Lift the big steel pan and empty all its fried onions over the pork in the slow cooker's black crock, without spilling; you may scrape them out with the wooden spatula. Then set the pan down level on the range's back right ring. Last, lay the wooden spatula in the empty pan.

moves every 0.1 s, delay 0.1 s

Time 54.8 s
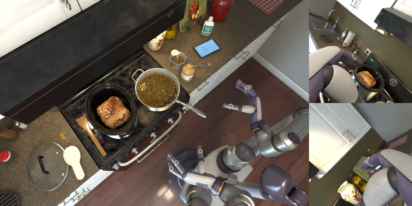C568 R587683331421513559559493580106t516488636i528615637m505616638r482616634 L532689270475537589596500526106t517512636i528385637m506384638r482384634

hold
Rt508504502i500504499m500501500
Rt541529501i502517492m500512499r500505499
Rt563562486i503527485m500527494r498516494
Rt555590463i504537472m500542482r497530486
Rt511596448i503526478m500539477r497529483
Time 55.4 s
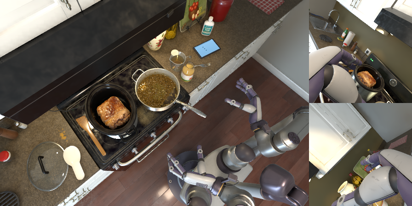C568 R587683331421513559559493581091t571528631i531636627m505635635r481626631 L532689270475537589596500526106t517512636i528385637m505384638r482384634

Rt484567460m500523484r497527479
Ri501506493m500510491r499512490
Rt489509495i500500499m500502498
Rt496502500i498484512m500493506r501495505
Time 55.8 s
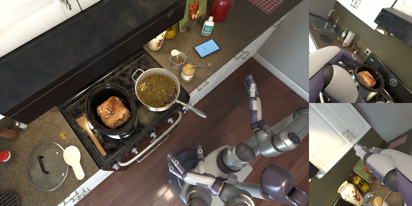C568 R587683331421513559559493581036t568610584i533658607m505667615r478656611 L532689270475537589596500526106t517512636i528385637m505384638r482384634

Rt501498503i496461520m500468518r502479514
Rt504495503i495453515m500450518r504458517
Rt503496503i496464507m500451510r505451511
Rt503497501i498480501m500469503r504462502
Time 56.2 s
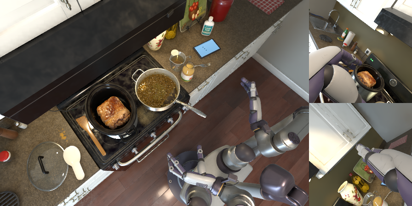C568 R587683331420513559559493581000t568608587i529615627m506627634r481625628 L532689270475537589596500527106t517512636i528385637m506384638r482384634

Rt503498500i499488499m500485500r502480498
Rm500493499
Rt501499500m500496499
R493493503502498504500
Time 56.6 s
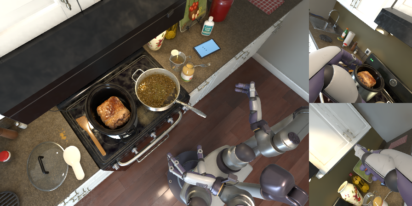C568 R587683331421513559559493581000t571605587i527599626m506604634r484597627 L532689270475537589596500526106t517512636i528385637m505384638r482384634

R481482508506495510500
R475476511508492513500
R474475511509491514500
R474476510509490513500
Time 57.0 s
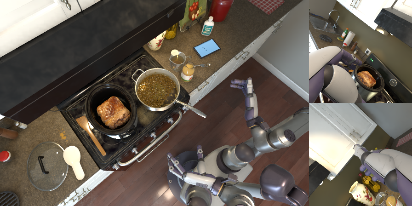C568 R579675334415496552553493585000t571605587i527598626m505603633r484596627 L532689270475537589596500527106t517512636i528385637m505384638r482384634

R473477509510488512500
R474479508509486511500
R473483507509485509500
R473489506508484506500
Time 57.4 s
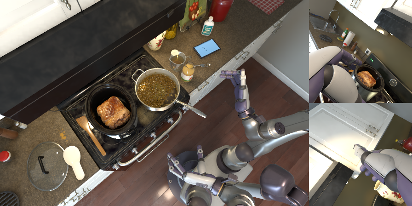C568 R566664337409475533537488592000t571605587i527598626m505603633r484596627 L532689270475537589596500527106t517512636i528385637m506384638r482384634

R474495505507483502500
R475502504505483499500
R477508504504482497500
R479516504502482494500
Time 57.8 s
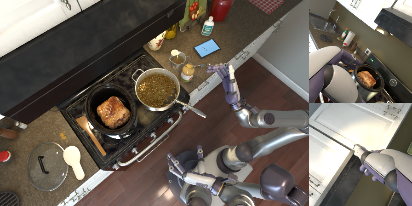C568 R554663338404472506512480597000t571605587i527598626m506603633r484596627 L532689270475537589596500527106t517512636i528385637m505384638r482384634

R482523505499484492500
R485528506497485490500
R489532506496486488500
R493535507495488487500
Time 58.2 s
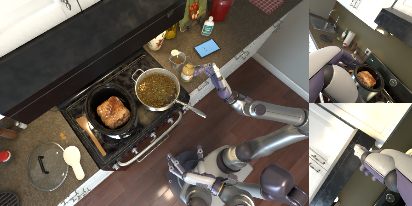C568 R547674340403484482485482597000t571605587i527598626m506603633r484596627 L532689270475537589596500526106t517512636i528385637m506384638r482384634

R496537508494489486500
R500537508493491486500
R503537508492493486500
R505537508491494486500
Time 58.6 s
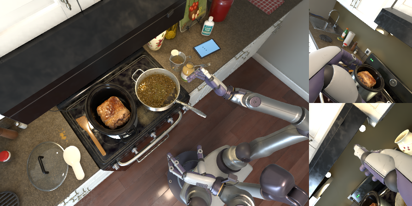C568 R546690342405500468468497595000t571605587i527598626m505603633r484596627 L532689270475537589596500526106t517512636i528385637m506384638r482384634

R508538508491495485500
R512539508491495485500
R514538508490496485500
R516537507489497485500
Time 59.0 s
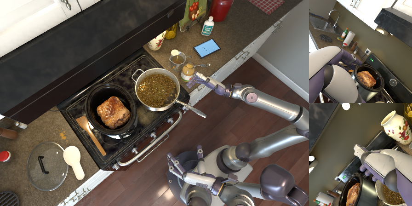C568 R550707344410515459462519590000t571605587i527598626m505603633r484596627 L532689270475537589596500526106t517512636i528385637m506384638r482384634

R518536506489498485500
R520534506489499485500
R522533504489499484500
R524531503489499485500
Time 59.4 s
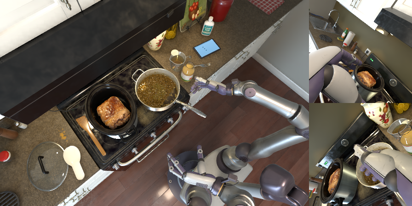C568 R559724346416526453467543584000t571605587i527598626m505603633r484596627 L532689270475537589596500526106t517512636i528385637m505384638r482384634

R525530503489500485500
R526529502489501485500
R528527501488502485500
R521527500490501488500
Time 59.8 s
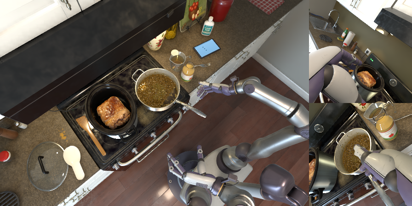C568 R571737347422535448479564574000t571605587i527598626m506603633r484596627 L532689270475537589596500526106t517512636i528385637m506384638r482384634

R503530500495500493500
R487533500
R482534500
R482534501
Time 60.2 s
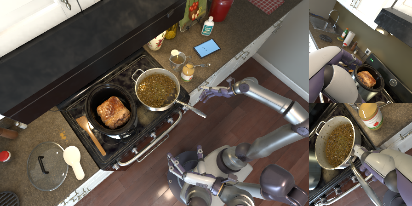C568 R571751347425537446485571569000t571605587i527598626m506603633r484596627 L532689270475537589596500527106t517512636i528385637m505384638r482384634

R483535501
R483535500
R483533500
R486528501
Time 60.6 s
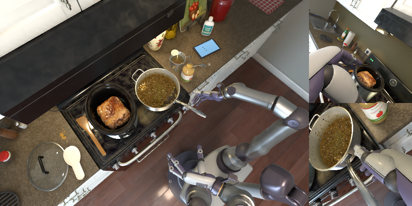C568 R564766347425537446485571569000t571605587i527598626m506603633r484596627 L532689270475537589596500527106t517512636i528385637m505384638r482384634

R493516500
R498504500
hold
hold
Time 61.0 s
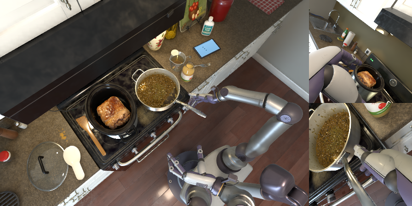C568 R561772347425537446485571569000t571605587i527598626m506603633r484596627 L532689270475537589596500527106t517512636i528385637m505384638r482384634

R491507500500501500500
R482514500
R479517500
R480516500
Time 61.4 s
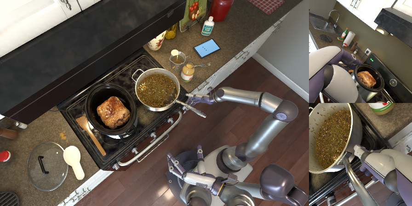C568 R555777347424537446486571569000t571605587i527598626m505603633r484596627 L532689270475537589596500527106t517512636i528385637m506384638r482384634

R480513498500501500500
R482510495
R483507492
R484505490
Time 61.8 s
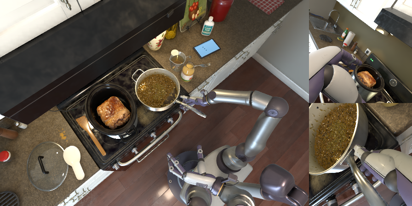C568 R546781345424537447486571569000t571605587i527598626m505603633r484596627 L532689270475537589596500527106t517512636i528385637m506384638r482384634

R485502489
R485502489
R490502492
Rt498501501
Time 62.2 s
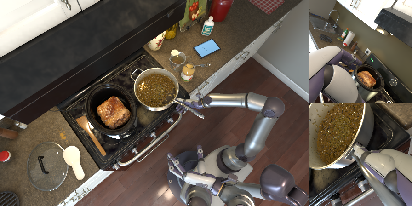C568 R540782342424538448486570570000t573604587i527598626m505603633r484596627 L532689270475537589596500527106t517512636i528385637m506384638r482384634

hold
Rt497501501
Rt496501501
hold
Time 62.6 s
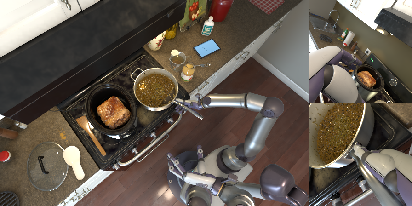C568 R540782341424538448486570570000t573605587i527598626m505603633r484596627 L532689270475537589596500527106t517512636i528385637m506384638r482384634

Rt497501501i499489499m500488498r501489499
Rt498501501i498482497m500480496r502481496
Ri498482496m500481496r502482496
Ri499483494m500481494r501483494
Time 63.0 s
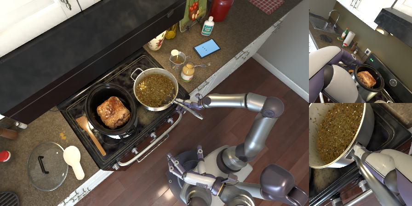C568 R540782342424538448486570570000t573605587i526582623m505585630r485580624 L532689270475537589596500527106t517512636i528385637m505384638r482384634

Ri499484493m500483492r501483492
Ri499485492m500484491r501484491
Ri499486491m500485490r501485490
Ri499487490m500486489r501486489
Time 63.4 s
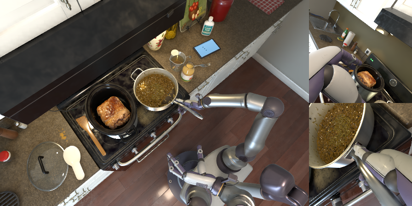C568 R540782341424538448486570570000t573605587i524563614m506565620r487560614 L532689270475537589596500527106t517512636i528385637m505384638r482384634

Ri499486488m500485487r501486488
Ri499486487m500485486r501486486
Ri499486485m500485484r501486483
Ri500494494m500493493r500494493
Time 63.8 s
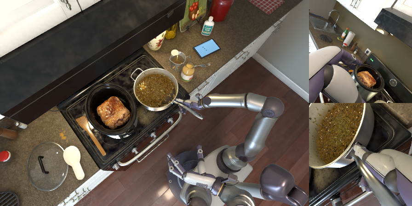C568 R540782341424538448486570570000t573605587i523545598m505545603r488541597 L532689270475537589596500527106t517512636i528385637m505384638r482384634

Ri500501500m500501500r500501500
Ri500500499m500500499r500501500
Ri500500498r500500499
Rm500499497r500499498
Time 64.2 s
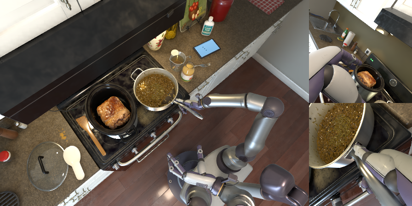C568 R540782341424538448486570570000t573605587i523543595m505543599r488540594 L532689270475537589596500527106t517512636i528385637m505384638r482384634

Ri500499496m500499496r500499497
Rm500499496r500499497
Ri500498495m500498495r500498496
Ri500498495m500498495r500498496
Rm500498495r500499496
Ri500499495m500499494r500499496
Ri500499495m500499494r500499496
Rm500499495r500499496
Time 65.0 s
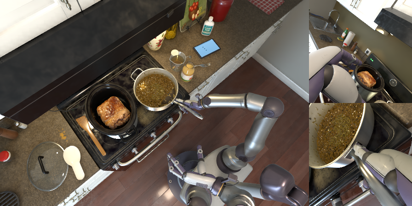C568 R540782341424538448487570570000t573605587i523541589m505539588r488537584 L532689270475537589596500527106t517512636i528385637m505384638r482384634

Ri500499495m500499494r500499496
Rt511492501i500500501m500500501r500500501
Rt525478501i500500501m500501501
Rt525476501r500501501
Rt521477499i500500499
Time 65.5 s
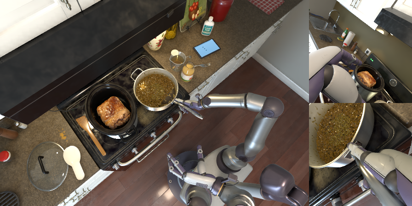C568 R540782341424538447486570570000t594588588i523541590m506539588r488537585 L532689270475537589596500527106t517512636i528385637m505384638r482384634

Rt517480497i500500499
Rt517478495
Rt515478494
Rt511482495
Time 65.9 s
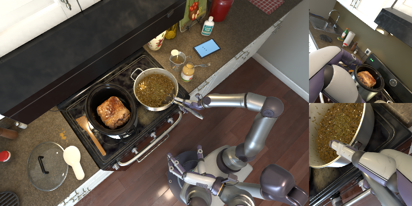C568 R540782341424537447486570570000t614562584i523542589m505539589r488537585 L532689270475537589596500527106t517512636i528385637m506384638r482384634

Rt509482495
Rt508482494
Rt506485495
hold
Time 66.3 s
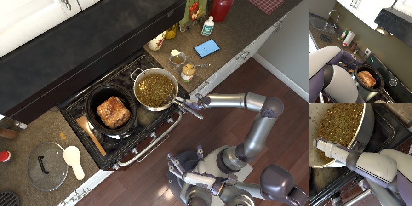C568 R540782341424537447486570570000t624541577i523542589m506539589r488537585 L532689270475537589596500527106t517512636i528385637m506384638r482384634

hold
Rt499475505
hold
Rt497476505
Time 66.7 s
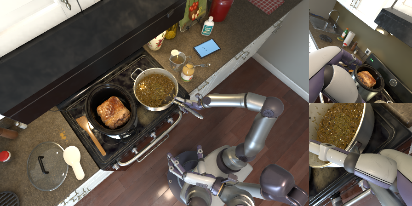C568 R540782341424537447486570570004t624520580i523542589m506539589r488537585 L532689270475537589596500527106t517512636i528385637m505384638r482384634

Rt494482506
Rt494487508
Rt494491508
Rt494495507
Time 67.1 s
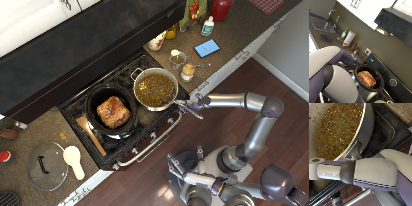C568 R540782341424537447486570570022t618502588i523542589m505539589r488537585 L532689270475537589596500527106t517512636i528385637m506384638r482384634

Rt492496510
Rt490495511
Rt489495511
Rt489496510
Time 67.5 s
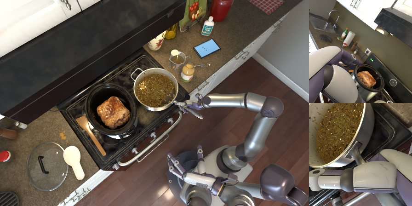C568 R540782341424537447486570570028t606496601i523542589m506539589r488537585 L532689270475537589596500527106t517512636i528385637m506384638r482384634

Rt488496510
Rt487496510
Rt486496510 Lt519490502i501492497m500496500r500499500
Rt485496510 Lt552458496i503477488m500486497r499491497
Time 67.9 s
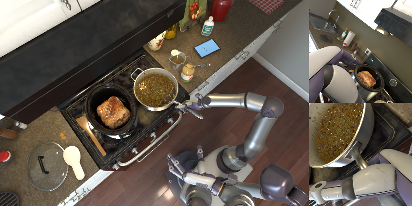C568 R540782341424537447486570570033t590491614i523542589m505539589r488537585 L532689270475537589596500527106t521511636i529384637m505384638r482384634

Rt485497509 Lt565425477i504468480m500468492r498481493
Rt485498508 Lt541404455i504466473m500457480r497470485
Rt486499507 Lt495412450i503478479m500467481r497467478
Rt485498506 Lt475444467r498482487
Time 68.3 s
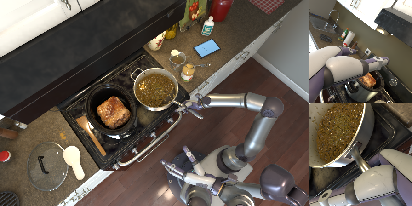C568 R540782341424537447486570570036t571487625i523542589m505539589r488537585 L532689270475537589596500527052t584412597i533345610m506341621r479353619

Rt484498506 Lt484479487i500499499m500492492r499490491
Rt485499505 Lt493497500i499505506m500503503
Rt485500504 Lt495508511i498513513m500549526r502523516
Rt486500503 Lt487515516i498518516m500611512r508583523
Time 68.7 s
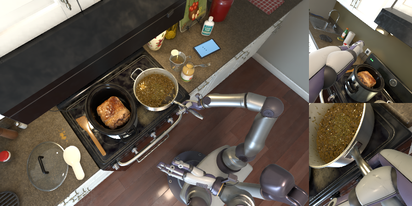C568 R540782341424537447486570570038t552486632i523542589m505539589r488537585 L532689270475537589596500527027t564391588i533348613m505347626r479348615

Rt485500503 Lt478520516i497523517m500623469r511621485
Rt481500503 Lt476517509i498520513m500585444r508602449
Rt480501502 Lt484507502i498514508m500531460r503551448
Rt484502501 Lt494503499i499507504m500506487
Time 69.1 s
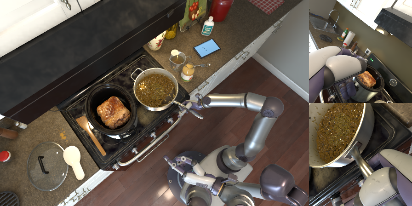C568 R540782341424537447486570570038t529486635i523542589m505539589r488537585 L532689270475537589596500527000t537411603i530373631m506470592r489473588

Rt487502500 Lt499503501m500502492r500503490
R500499500501500500500 L498500502t500504503m500502492r500501493
R502497500503500504500t496500500 L489499513503500501500t500503502
R503495501506500509500 L479498524506501503500
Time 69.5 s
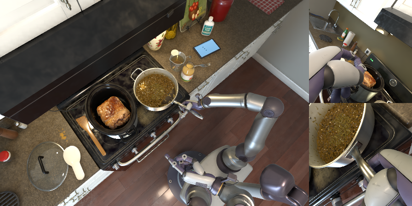C568 R541782341423537448485569571036t517488635i523542590m506539589r488537585 L530689273475536590596500527000t536414605i529375633m505473584r489476577

R504493502508500511500 L474498528506502504500t499500499
R504491502508500511500 L472499528506502504500
R505488503507500510500 L471500527506502504500
R506485504506501509500 L470500527505503504500
